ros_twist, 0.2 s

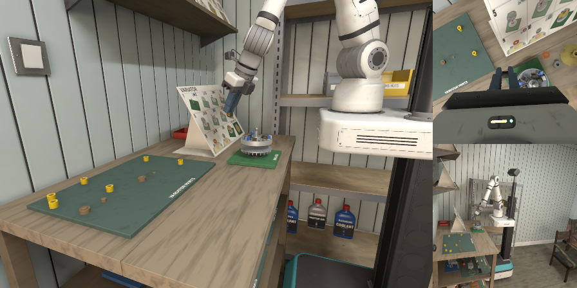R 451 159 1032, 46 -18 -87, -38 -92 -1, 14. Base. Camera 199 888 1117, 37 -89 -26, -93 -38 -2

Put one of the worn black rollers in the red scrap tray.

twist: {linear: {x: 0.101, y: 0.022, z: -0.036}, angular: {x: 0.19, y: -0.11, z: -0.76}}
gripper: {position: 0.012}
cmd_vel: {linear: {x: 0.000, y: 0.000}, angular: {z: 0.00}}
